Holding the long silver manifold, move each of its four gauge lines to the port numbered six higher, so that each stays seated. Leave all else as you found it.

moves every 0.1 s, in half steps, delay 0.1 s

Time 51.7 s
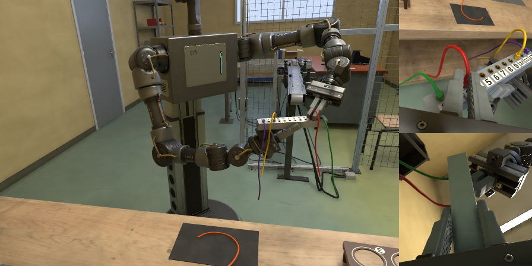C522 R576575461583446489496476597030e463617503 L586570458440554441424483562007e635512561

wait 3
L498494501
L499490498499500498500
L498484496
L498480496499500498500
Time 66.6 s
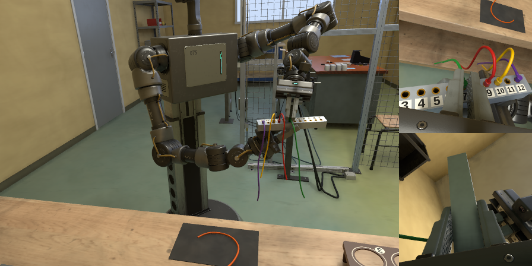C522 R576576461584446489496475597030e463617504 L569571456473568432405491529007e623498549

L499526507
L499522507
L499518507
L500510504e495496496
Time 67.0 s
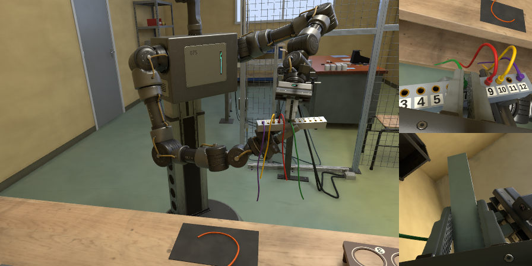C522 R576576461584446489497475597030e463617504 L569572457473568432405491529007e624499549

L499504503e494490497
L500496500
L499494498
L501492497
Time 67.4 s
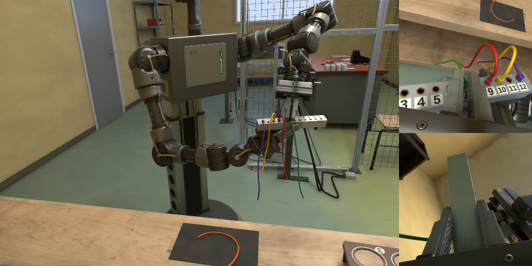C522 R576574461583445489497476597030e463616503 L569570456473569433405491529007e623496549

L500492500
L500494500
hold
hold
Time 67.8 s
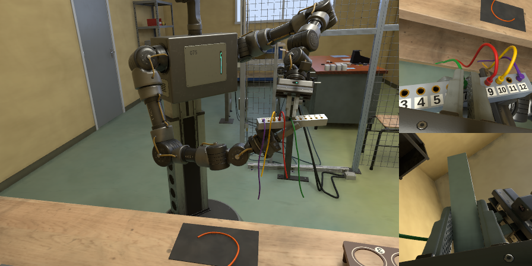C522 R576574461583445489496476597030e463616503 L569570456473570434405491529007e622496549

hold
L498498501500500500500
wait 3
L500496500498500501510
L500496500498500501507
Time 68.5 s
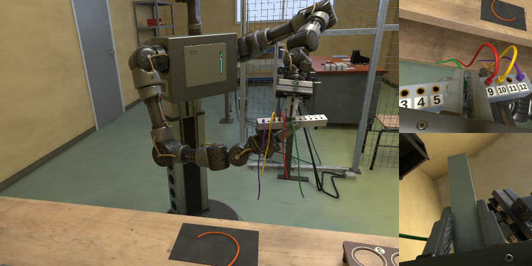C522 R576574461583446489497476597030e463616503 L569570456473570434405491529007e622496548

hold
hold
L499502503
L501494506
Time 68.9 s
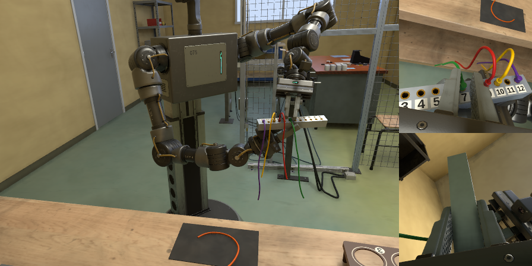C522 R576575461583446489496476597030e463616503 L569570456473569433405491529014e622496549

L505484513501500502500
L509476520501498506500
L512474527499494512500
L514478531502490520500
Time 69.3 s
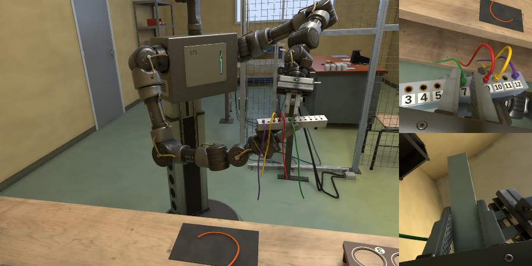C522 R576575461583446489496476597030e463616503 L570566459472569433405488528014e625495554

L515488528504486528500
L513496525504484532500
L514496522503482535500
L514496522503482535500
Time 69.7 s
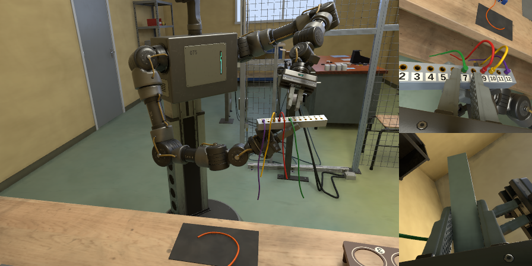C522 R576575461583446489496476597030e463616503 L573564464466565431406471519014e631498560

L514496522503482535500
L514496522503484535500
L514496522503484535532e524526540
L516500521505482534500e524530540
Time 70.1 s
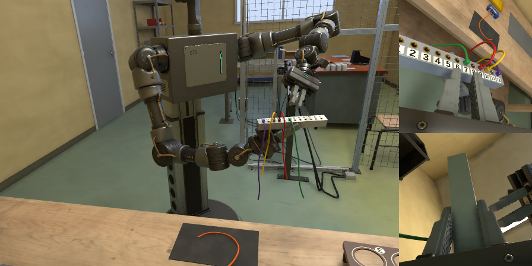C522 R576575461583446489496476597030e463616503 L577563469459556428416445505014e639507571

L516500517506482536500e523538538
L516504512504482537500e521542534
L515506508503484535500e515538528
L515508503502484533500e512538523
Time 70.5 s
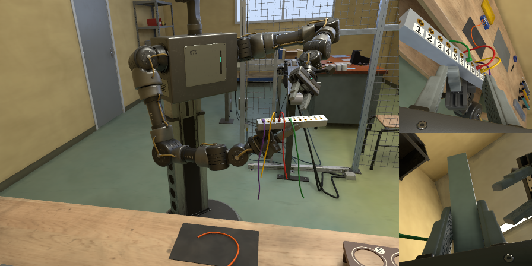C522 R576575461583446489496476597030e463616503 L580564472456548424431428494046e642513577

L517510502503482535500e512540523
L517510502503482535500
L518512504503482535500
L518510504503482535500
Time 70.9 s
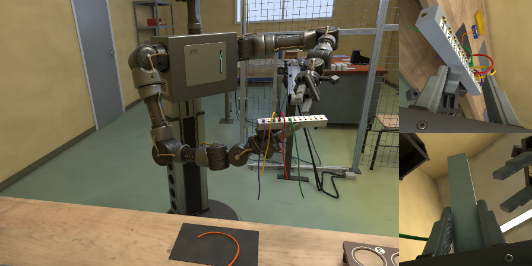C522 R576575461583446489496476597030e463615503 L583565473455539419453413485046e645521581

L518508504503482535500
L517510502505482534500
L517510502505482534500
L512512496503484530500
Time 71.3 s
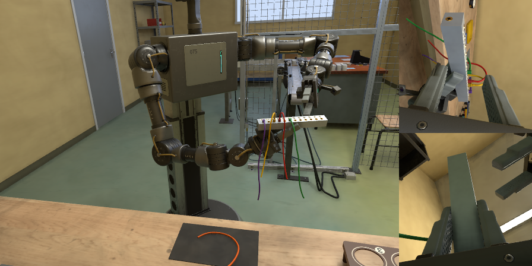C522 R576575461583446489496476597030e463616503 L588568473458529414482404476046e646530587

L507518487503488526500
L496520472501492518500
L485522460500496509500
L479520457499498503500e487516450
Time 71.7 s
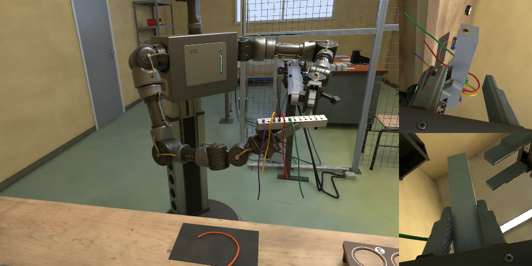C522 R576575461583446489497476597030e463616503 L588572469460523411500403474046e645537582

L480514459e487510455
L483508468e489502463
L490504481e492504477
L494502489e496504488
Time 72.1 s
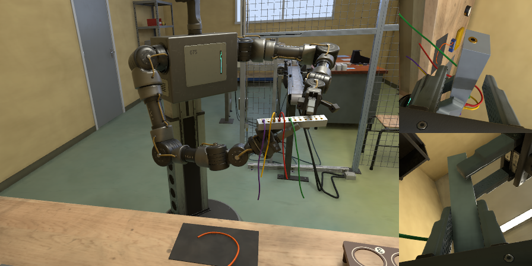C522 R576575461583446489496476597030e463616503 L585575461461523411501403475046e643538574

L498500496e498502496
Le500500500
L499500503500500500460
L498500501500500500460
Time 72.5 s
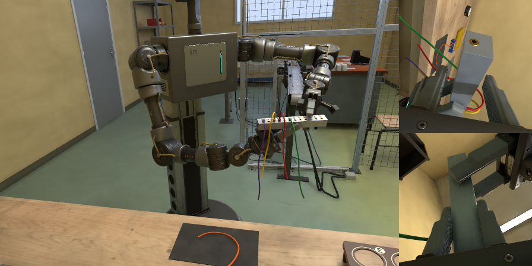C522 R576575461583446489496476597030e463616503 L584575460461523411501403475046e642539574

L500498500500500500460
hold
L498498501500500500468
hold
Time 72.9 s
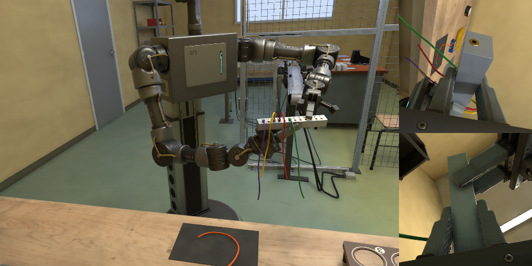C522 R576575461583446489496475597030e463616503 L584575460461523411501403475025e642539574

hold
hold
R500498500500500500520
hold
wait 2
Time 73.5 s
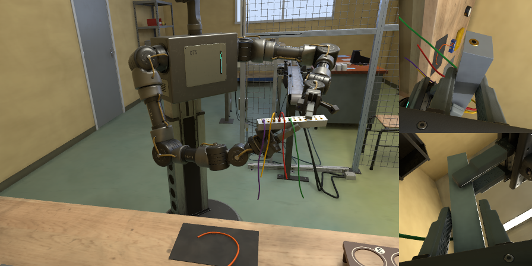C522 R576575461583446489496475597043e463616503 L584575460461523411501403474025e642539574

R499504503498500501500
R494516506
R484532509497502504500
R466550514490504510500
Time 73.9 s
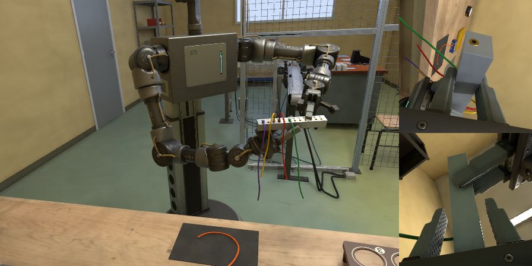C522 R575577462583446489497476597050e461617504 L584576460461524411500403474025e642538573

R455558518477508517500
R450550513461514521500
R453536510446518522500
R458526507435520524500
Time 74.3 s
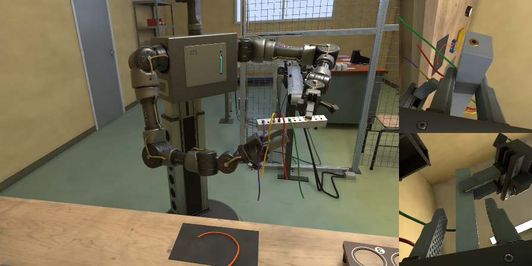C522 R568587464588453492505491600050e451618504 L584575460461524411500403474025e642538573

R464516506430522522500 L501498502
R468512504428522523500
R467512502427522521500
R467508502427520521500
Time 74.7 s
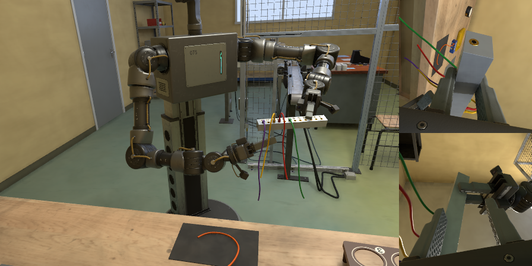C522 R560591465594466498517542589050e437615496 L584575460461524411500403474025e642538574

R467504502429516520500
R466498500425512518500
R465494498423506517500
R465492498424504519500
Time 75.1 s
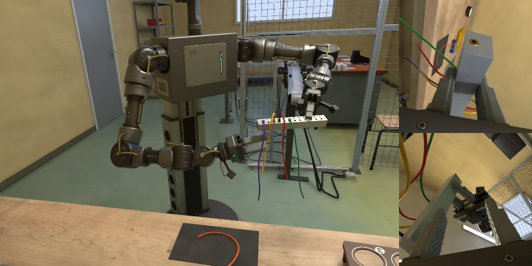C522 R552592465598481501516587546050e423608485 L584575460461524411500403474025e642538574

R464490497425502518500
R464490497424502516500
R466486496424500516500
R469480494425496518500
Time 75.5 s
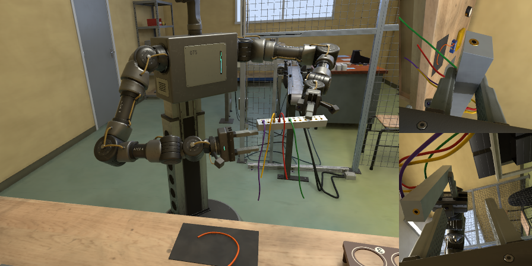C522 R545590464600494505506600498050e415600478 L584575460461524411500403474025e642538574

R475470491425492518500
R479460491426486519500
R483452489427482521500
R483448486428480523500
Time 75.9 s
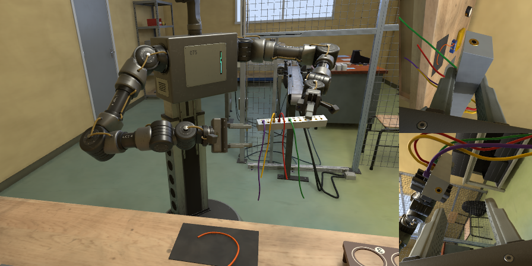C522 R539584463599511509496584446050e410587468 L584575460461524411500403474025e642538574

R488444486434478524500
R498436483444476526500
R511430483454476529500
R524424480468476533500
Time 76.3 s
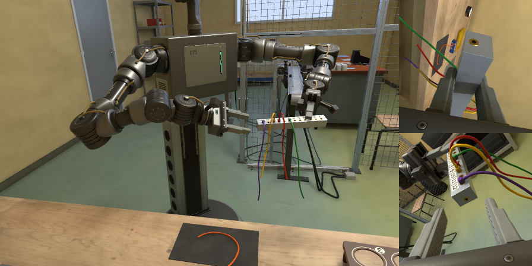C522 R537573459593534514496548412050e413568453 L584575460461524411500403474025e642538574

R533424482476476536500
R547434486481478540500
R561450492486482542500e636360470
R581470499492484543500e641350492
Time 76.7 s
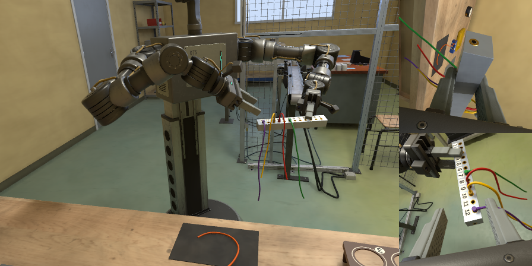C522 R544558455579559520502529404050e435544441 L584575460461524411500403474025e642538574

R590492503494486544500e647354516
R591508508497490540500e644372536
R580520509497494531500e625400546
R563534511497496520500e589448538
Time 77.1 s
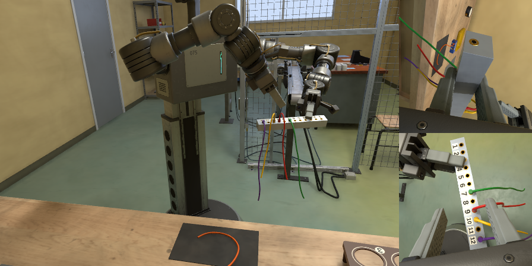C522 R562555456554580524504526404050e465514444 L584575460461524411500403474025e642538574

R543544513499498510500
R526540511
R515528506
R507514505
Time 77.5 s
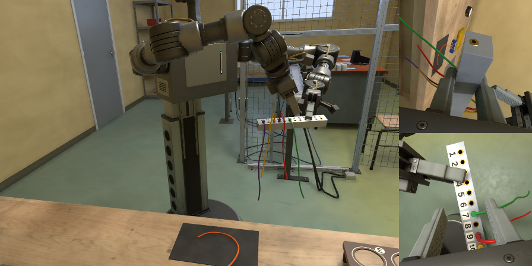C522 R572563458545586524503526403050e480509449 L584575460461524411500403474025e642538574

hold
hold
hold
hold
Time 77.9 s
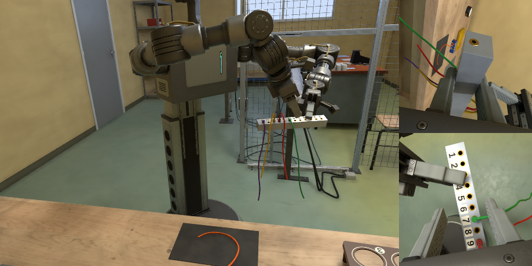C522 R573565459546586524503526403050e480510449 L584575460461524411500403474025e642538574

hold
R498500501
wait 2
R504508503
R507516505499498498500
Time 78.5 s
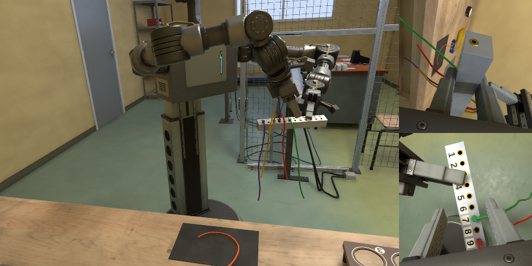C522 R573565458546585524503526403050e480510449 L584575460461524411500403474025e642538574

R514528509
R519534510
R522536511
R519534510
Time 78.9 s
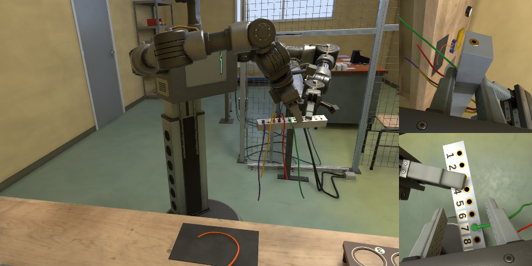C522 R576570460546585524504525403050e483514450 L584575460461524411500403474025e642538574

R514524509
R508514507499500498500
R502506504
hold
